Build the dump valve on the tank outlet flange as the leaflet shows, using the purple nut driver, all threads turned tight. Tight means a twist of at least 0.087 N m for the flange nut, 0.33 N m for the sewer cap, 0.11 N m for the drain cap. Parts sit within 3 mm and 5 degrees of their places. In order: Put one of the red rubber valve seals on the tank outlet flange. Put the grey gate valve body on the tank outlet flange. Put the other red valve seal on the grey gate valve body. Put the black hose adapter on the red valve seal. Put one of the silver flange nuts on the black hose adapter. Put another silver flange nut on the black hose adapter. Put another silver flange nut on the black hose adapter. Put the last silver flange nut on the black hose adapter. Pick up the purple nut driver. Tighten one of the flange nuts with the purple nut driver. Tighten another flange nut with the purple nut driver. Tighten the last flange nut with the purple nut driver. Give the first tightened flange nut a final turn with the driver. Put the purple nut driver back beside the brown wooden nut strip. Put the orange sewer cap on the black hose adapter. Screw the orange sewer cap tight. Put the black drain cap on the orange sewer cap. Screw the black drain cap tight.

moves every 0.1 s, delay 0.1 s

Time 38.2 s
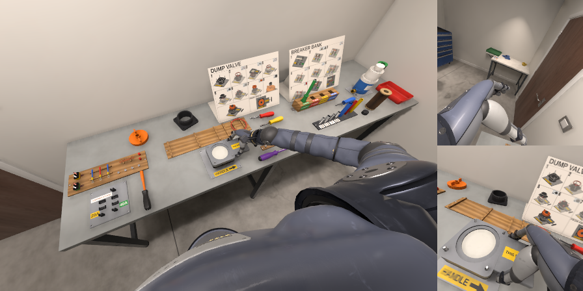C557 R520673357466593486461500592080t514499625i524596627m505592625r490542556l478542551e606596299 L374539276435554554564500577096t515512623i521394624m504394625r487393622l472396602e394487203 E478557

hold
R500499500t503532498i498492501m501483498r500501500
hold
hold
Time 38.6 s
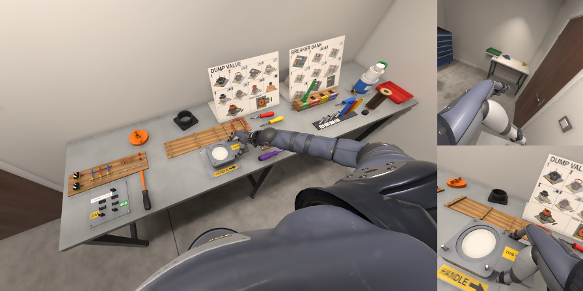C557 R520674358467593486462500592080t515499625i523596627m506592625r490542556l478542551e605597299 L374539276435554554564500577096t515512623i521394624m504394625r487393622l472396602e394487203 E478557

hold
R500500500t501524500i500494501m500487499
Rt500508501i500498501m500496500
Rt500499500i500501500m500501500
Rt500498500i500502499m500502500
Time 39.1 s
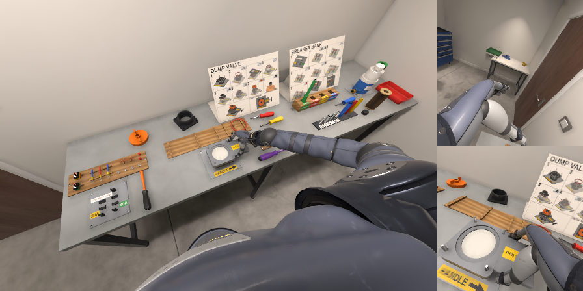C557 R520674358467593486462500592081t515498624i523595627m506592625r490543556l478542551e605597299 L374539276435554554564500577096t515512623i521394624m504394625r487393622l472396602e394487203 E478557

Rt500498500m500503500
Rt500497500m500504500
Ri500503499
Ri500504499
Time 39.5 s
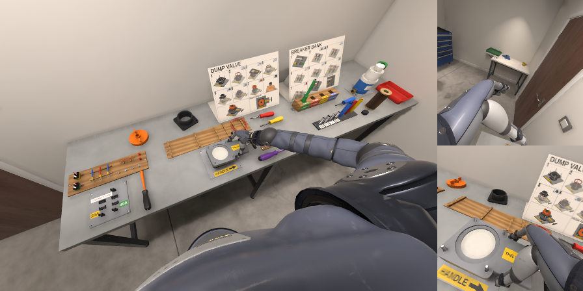C557 R520674358466593486462500592087t514494624i523594627m506597625r490543556l478542551e605597299 L374539276435554554564500577096t515512623i521394624m504394625r487393622l472396602e394487203 E478557

Ri500505499
Ri500505499
Rt501499500i500505499m500505500r500499502l500499502
Ri501505499r500499504l500499503
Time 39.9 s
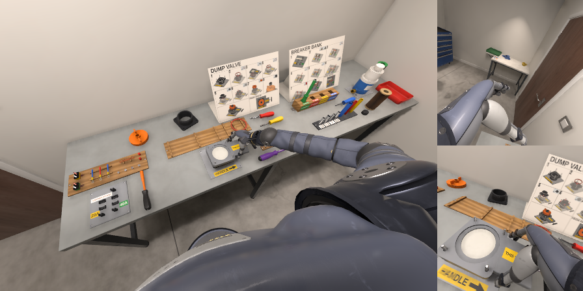C557 R520674358466593486462500592090t514493624i523598627m506598625r490543556l478542551e605597299 L374539276435554554564500577096t515512623i521394624m504394625r487393622l472396602e394487203 E478557

Rr500497505l501498506
Rt500499500i501501500r500499506l500499504
Rl500500503
Ri500499500r500501503l500500502
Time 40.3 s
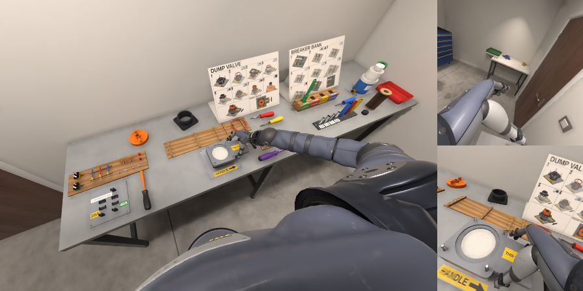C557 R520674358466593486462500592096t515491624i524603625m506602625r490540563l478540557e605597299 L374539276435554554564500577096t515512623i521394624m504394625r487393622l472396602e394487203 E478557

R500498500r500500502
R500492500r500500502
R500485500l501500501
R500479500r500500501
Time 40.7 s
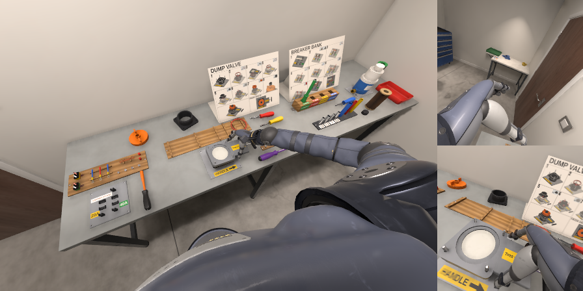C557 R520672358466593486462500592094t515491624i523598627m506602625r490541566l478540558e606596299 L374539276435554554564500577096t515512623i521394624m504394625r487393622l472396602e394487203 E478557

R500476500
R500478500l500499501
R500482500
R500490499
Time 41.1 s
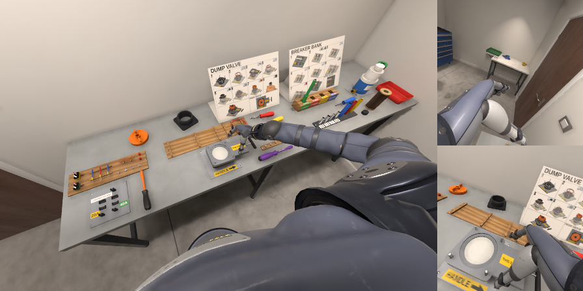C557 R520663358466593486462500592094t515491624i523598627m506602625r490540566l479539559e608592299 L374539276435554554564500577096t515512623i521394624m504394625r487393622l472396602e394487203 E478557

hold
hold
hold
R502496506504501497500t500510501i500498499m500492500
R505492514509501494500t500513501i500495499m500488500
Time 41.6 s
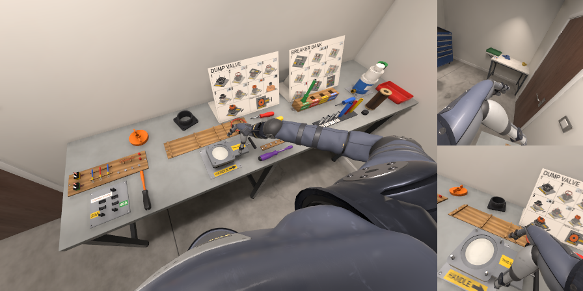C557 R520661358466593486462500592094t515491624i523598627m506602625r490540566l478539560e609590299 L374539276435554554564500577096t515512623i521394624m504394625r487393622l472396602e394487203 E478557

R509492524515502490500t500511500m500488500
R512494533520503488500t500509499i501498498m500488500
R515496540518503488500t500509500i501494499m500488500
R516500543512502490500t500511500i500491500m500488500
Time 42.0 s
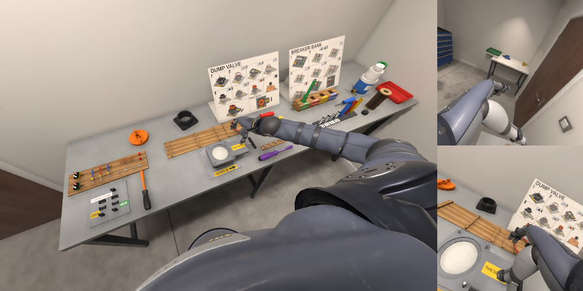C557 R524658368479598506463486592069t515506625i523592626m506588625r490540566l478539560e608593299 L374539276435554554564500577096t515512623i521394624m504394625r487393622l472396602e394487203 E478557

R517504545504501491500t500511500i500490500m500488500
R516510544497500492500t500509500i500489500m500488500
R513521537491500493500t500509500i500489500m500489500
R508531527488500493500t500510500i500487500m500494500
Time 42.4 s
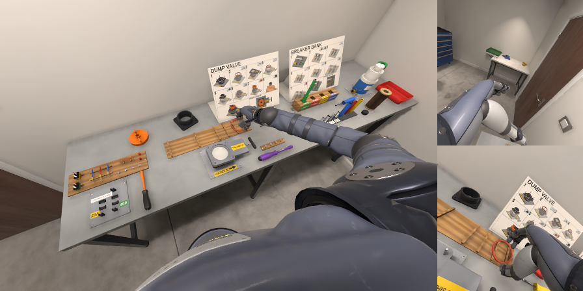C557 R531659385491598515463483591045t515517625i524581626m506574626r490540566l478539560e602594305 L374539276435554554564500577096t515512623i521394624m504394625r487393622l472396602e394487203 E478557

R504529515490500495500t500501499i500497499m500498499e476502519
R501521505495500497500t501511497i499493498m500493498r500500498l501500498e485502510
R501511500t500501500i500497500m500499500r500499500l501500500
Rt501511498i499492499m500496499r500500499l500500499
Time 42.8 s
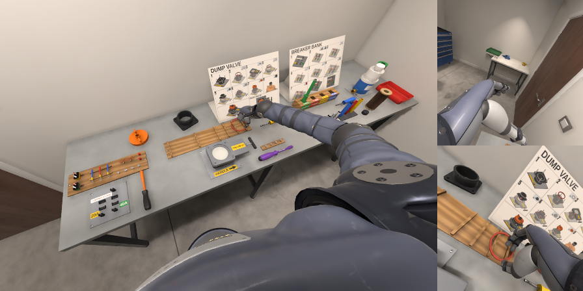C557 R535672394500600500462500592025t515527624i524569625m506564625r490540566l479539559e592595313 L374539276435554554564500577096t515512623i521394624m504394625r487393622l472396602e394487202 E478557

Rt502519494i499489497m500492496r500500497l500500498
Rt500499500i501500500m500501500r500500501l500500501
Rt500502500i500499500m500499500r500500499l500501500
Rt498489504i501505502m500506503r500500502l500500502
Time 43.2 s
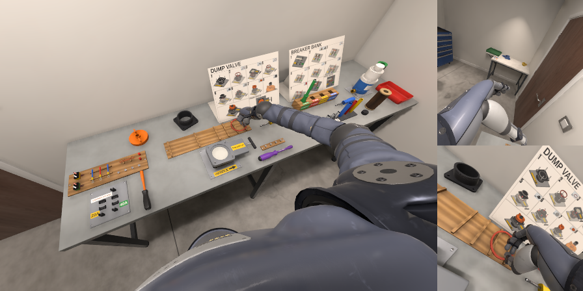C557 R535673394500600500462500592002t517541620i523559623m506557622r490540564l479539558e592595314 L374539276435554554564500577096t515512623i521394624m504394625r487393622l472396602e394487203 E478557

R500501500t499493502
R500508499
R499516499
R499520499
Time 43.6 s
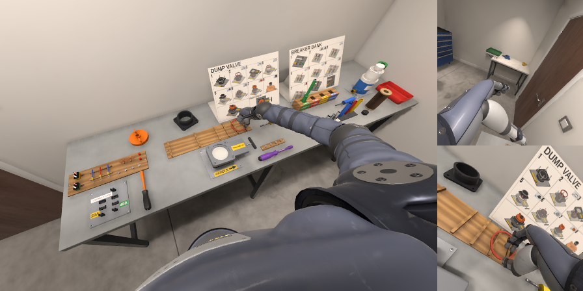C557 R535674394500600500462500592018t515530624i524564625m506563625r490540566l478539560e591596313 L374539276435554554564500577096t515512623i521394624m504394625r487393622l472396602e394487203 E478557

R500519500
R500516499
R500512500
R500507500
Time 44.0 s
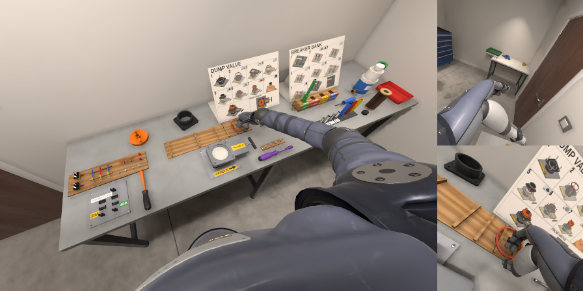C557 R535681393500600500462500592019t515530624i524564625m506564625r490540566l478539560e588599313 L374539276435554554564500577096t515512623i521394624m504394625r487393622l472396602e394487203 E478557

hold
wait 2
Rt500504500i500495500m500495500
hold
Rt500504500i500495500m500495500
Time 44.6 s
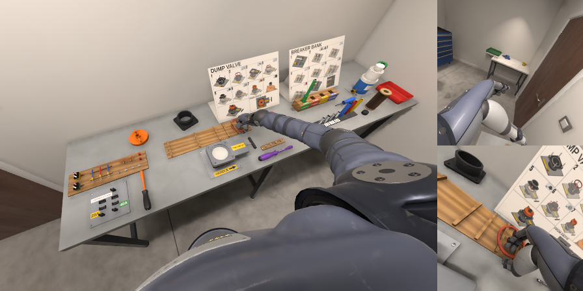C557 R534684394500600500462500592017t515530624i524563625m506563625r490540566l478539560e587600313 L374539276435554554564500577096t515512623i521394624m504394625r487393622l472396602e394487203 E478557

Rt500503500i500495500m500495500
Rt500503500i500495500m500495500
Rt500503500i500495500m500495500
Rt500499500i500495500
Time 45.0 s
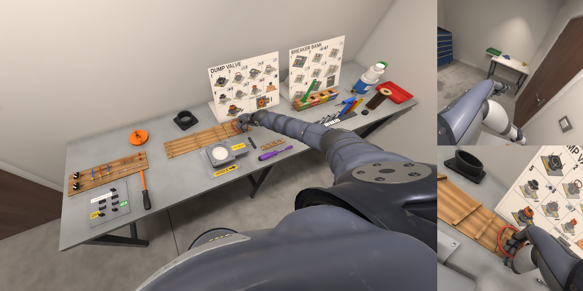C557 R534684394500600500462500592006t515535624i524556626m506556626r490540566l478539560e587600313 L374539276435554554564500577096t515512623i521394624m504394625r487393622l472396602e394487203 E478557

Rt500502499i499499499m500499499
Rt501507498i499498499m500497498r500500499l500500499
Rt501512496i499497498m500496497r500500497l501500497
Rt501512496i499496498m500495497
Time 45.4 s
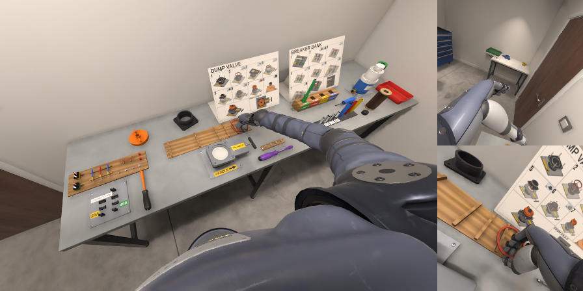C557 R535683394500600500462500592004t515535624i524554625m506554625r490540566l478539560e587600313 L374539276435554554564500577096t515512623i521394624m504394625r487393622l472396602e394487203 E478557

Rt501511497i499495498r500500497l501501497
Rr500500497l501501497
Rr500500497
Rr500500497l500500498
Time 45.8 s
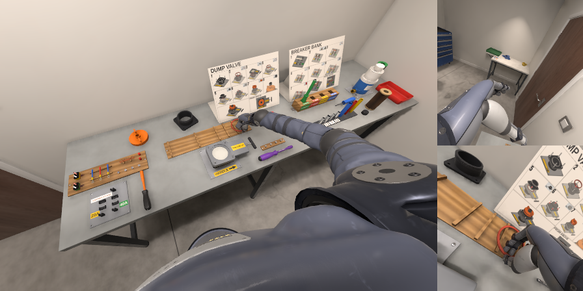C557 R535684394500600500462500592003t515536624i524554625m506554625r490540562l479539556e587600313 L374539276435554554564500577096t515512623i521394624m504394625r487393622l472396602e394487203 E478557

R500495499
R500485499r500501497l500500498
R499473497499500500500
R495462491
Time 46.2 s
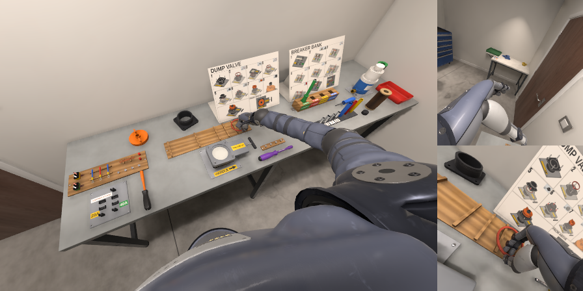C557 R535682393500600500462500592002t516537624i524554625m506554625r490540559l479540554e588599313 L374539276435554554564500577096t515512623i521394624m504394625r487393622l472396602e394487203 E478557

R491456483i499495498r499501499l500501499
R488457474499500500500i499497499m500497499
R483466466498500500500t499497502i500500501m500500502r500499509l500499508
R483481468t499499502i500499501m500500502
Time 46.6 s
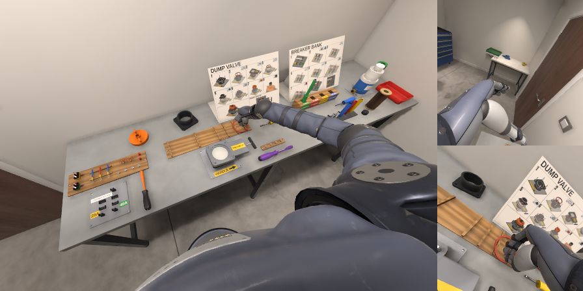C557 R531664387500600499462501593000t516542622i523552624m506551623r490541557l478541552e597593311 L374539276435554554564500577096t515512623i521394624m504394625r487393622l472396602e394487203 E478557

R490494482t499501501
Rt499500500i500499500l500500501
Rt500505498i500497499m500497499r500501499
R500500501500500500500t501509497i499495498m500495498r500500498l501500498
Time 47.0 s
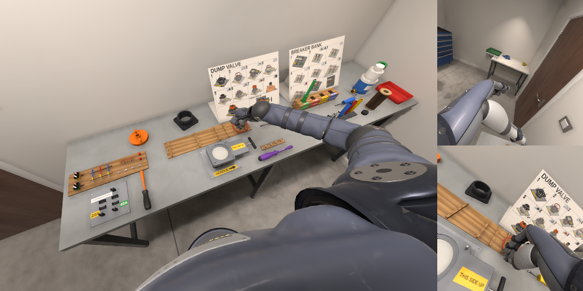C557 R527659378500600498462502593000t515541624i524551625m506551625r490540566l478539560e600592310 L374539276435554554564500577096t515512623i521394624m504394625r487393622l472396602e394487203 E478557

R503502503t501505498i499498499m500498499r500500498
R506506507t500497500i501507501m500506500r499500500
R511512515t500489500i501513501m500510499r500500502l500500501
R516516522501500500500t499488501i500511500m500511500
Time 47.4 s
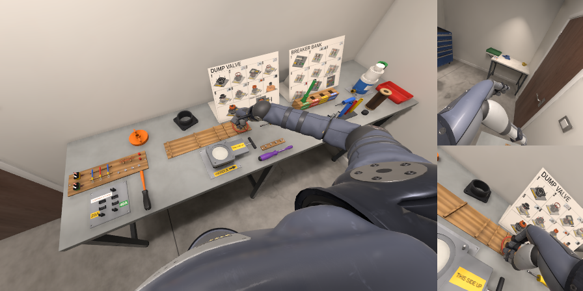C557 R528660380501600498462502593000t516541624i524552625m507551625r490540564l479539558e599592310 L374539276435554554564500577096t515512623i521394624m504394625r487393622l472396602e394487203 E478557

R518520524i499507500m500509501
R517523522501500501500
R511521515
R504517506501500500500
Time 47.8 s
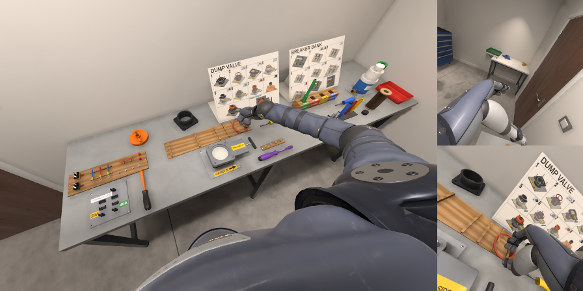C557 R534667388500600499462501593018t515530624i524563626m507563625r490540566l479539559e596594311 L374539276435554554564500577096t515512623i521394624m504394625r487393622l472396602e394487203 E478557

R500510501
R500504499
hold
hold
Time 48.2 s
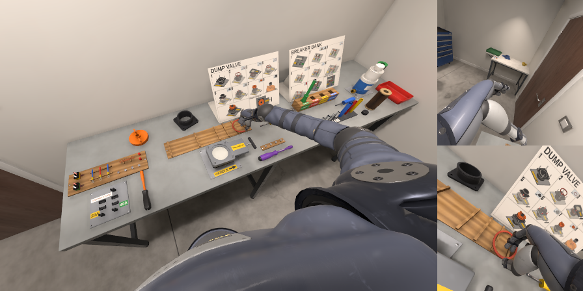C557 R536673391500600500462500592019t515529625i523564626m507564625r490540566l479539559e594596311 L374539276435554554564500577096t515512623i521394624m504394625r487393622l472396602e394487203 E478557

hold
R501509502
R502517503
R502520502
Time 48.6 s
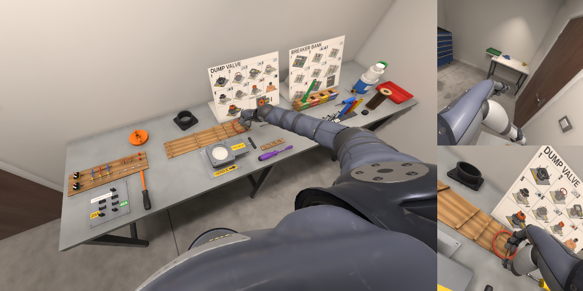C557 R536674391500600500462500593019t515529625i523564626m507564625r490540566l479539559e593596311 L374539276435554554564500577096t515512623i521394624m504394625r487393622l472396602e394487203 E478557

R501519501501500500500
R501517501
R500513500
R500507500
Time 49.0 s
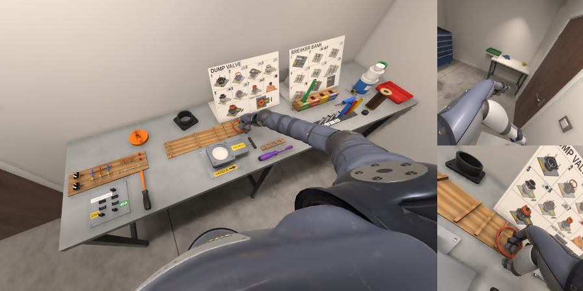C557 R537683392500600500462500592019t515529625i523564626m507564625r490540566l479539559e590600311 L374539276435554554564500577096t515512623i521394624m504394625r487393622l472396602e394487203 E478557

hold
hold
hold
Rt500506500i500494500m500495500
hold
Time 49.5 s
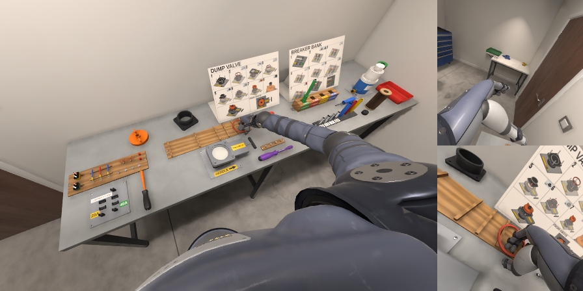C557 R537684392500600500462500592019t515530625i523564626m507564625r490540566l479539559e589601311 L374539276435554554564500577096t515512623i521394624m504394625r487393622l472396602e394487203 E478557

Rt500506500i500493500m500494500
Rt500505500i500494500m500494500
Rt500505500i500493500m500494500
Rt500500499i500498499m500494499
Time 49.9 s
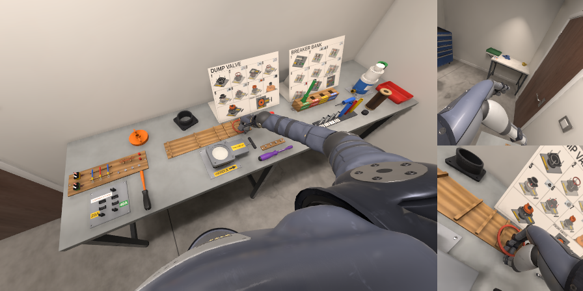C557 R537684392500600500462500592005t515536625i524556626m507556626r490540566l479539559e589601311 L374539276435554554564500577096t515512623i521394624m504394625r487393622l472396602e394487203 E478557

Rt501505498i499496498m499498498
Rt502511496i499496497m499498497r500500498l500500498
Rt502515495i499495498m499497498r500500497
Ri499494498r500500497l501500497
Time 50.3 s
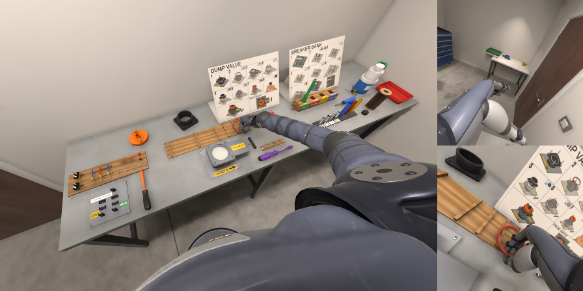C557 R537684392500600500462500592003t515537624i524554625m506555625r490540565l479539558e589601311 L374539276435554554564500577096t515512623i521394624m504394625r487393622l472396602e394487203 E478557

Rt501512496m500495498r500500497
Rr500500497l501501498
Rr500500497l500500498
hold
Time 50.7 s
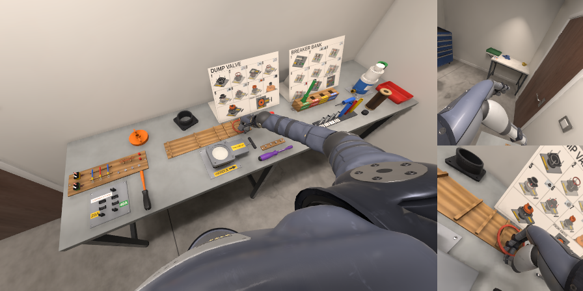C557 R537684392500600501462500592003t515537624i524555626m506555625r490540561l479540555e589601311 L374539276435554554564500577096t515512623i521394624m504394625r487393622l472396602e394487203 E478557

Rr500500497l500500498
R500494500
R500484500
R499472497r499501498l500501499
R496462491499500500500
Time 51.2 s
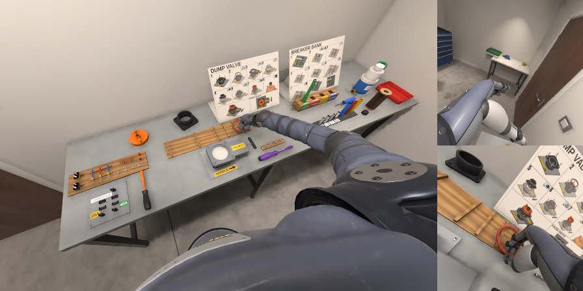C557 R537681392500600500462500592002t514537624i524555626m506555625r491540558l479540553e590600311 L374539276435554554564500577096t515512623i521394624m504394625r487393622l472396602e394487203 E478557

R491457483e521481499
R487456477r500502499l500501499
R482464469499500499500
R477478460498500499500
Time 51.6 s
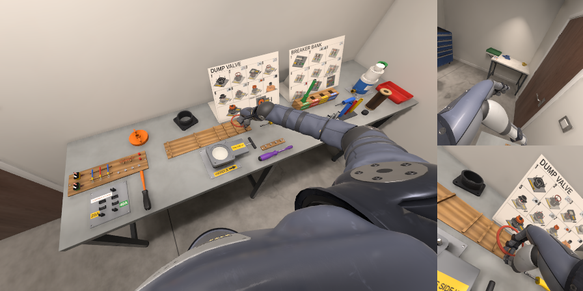C557 R533664386500600500462500592002t514537624i524555626m506555625r490541557l478541552e599593310 L374539276435554554564500577096t515512623i521394624m504394625r487393622l472396602e394487203 E478557

R474490455
R474498453498499500500
R473500452498499500500
R473501452498500499500
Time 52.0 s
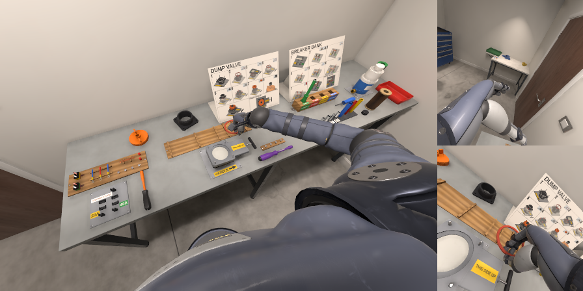C557 R523658367501600498462502592002t514537624i524555626m506555625r490542556l478541551e601594306 L374539276435554554564500577096t515512623i521394624m504394625r487393622l472396602e394487203 E478557

R473501453498500499500
R473501453e489516495
R478504461e489514496
R486508474
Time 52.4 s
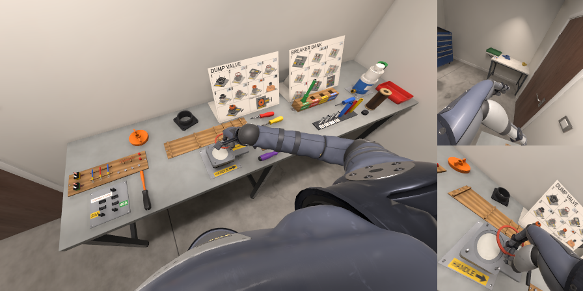C557 R511658347502600496462504592002t514537624i524555626m506555625r490542556l478541551e598600303 L374539276435554554564500577096t515512623i521394624m504394625r487393622l472396602e394487203 E478557

R493508487499500500500
R497505495
Rt502511496i498493497r500501500
hold
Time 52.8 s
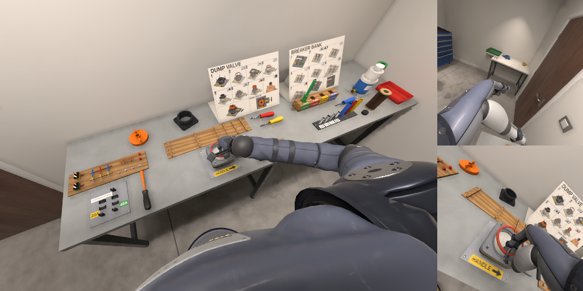C557 R507661340502600496462505592002t514537624i524555626m506555625r490542556l478541551e595604302 L374539276435554554564500577096t515512623i521394624m504394625r487393622l472396602e394487203 E478557

hold
hold
R501501501500500501500
R501504502500500503500
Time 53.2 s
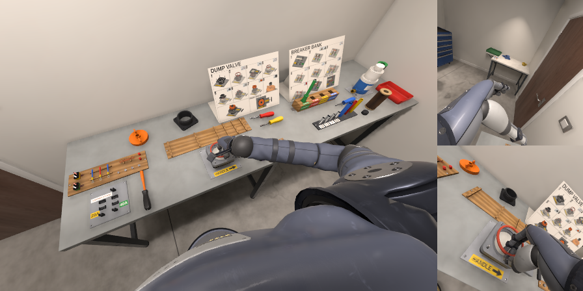C557 R507661340502600495462505592002t514537624i524554625m506555625r490543556l478541551e595604302 L374539276435554554564500577096t515512623i521394624m504394625r487393622l472396602e394487203 E478557

R502508502500500504500
R502510502500501505500
R501511501
R500510500500500502500
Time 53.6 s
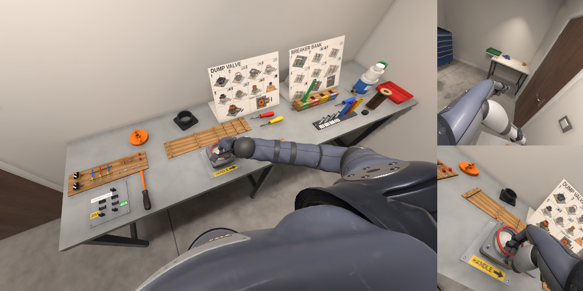C557 R507663340498600495462503592002t514537624i524554625m506555625r490543556l478541551e597604300 L374539276435554554564500577096t515512623i521394624m504394625r487393622l472396602e394487203 E478557

R499508500
R500508500
R500505499
hold
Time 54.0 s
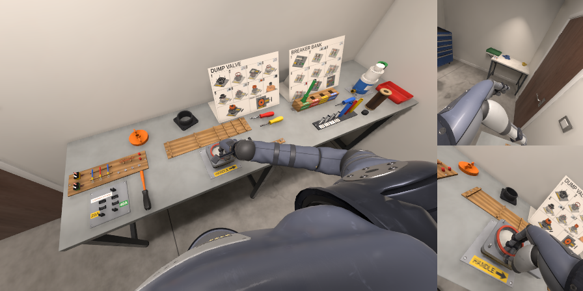C557 R507668341495600495462502592002t514537624i524554625m506555625r490543556l478541551e597605299 L374539276435554554564500577096t515512623i521394624m504394625r487393622l472396602e394487203 E478557

hold
hold
Rt501506499i499497499m500497499
Rt501500500i500499500m500499500
Rt500499500i500501500m500502500
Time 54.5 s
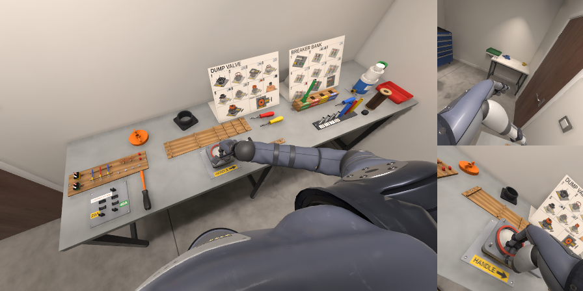C557 R507668341495600495462502592003t514537624i523554625m506555625r490543556l478541551e597605299 L374539276435554554564500577096t515512623i521394624m504394625r487393622l472396602e394487203 E478557

Rt500498500i500503500m500503500
Rt500497500i500504500m500504500
Rt500497500i500504500m500504500
Rt500498500i500504500r500498503l500499501
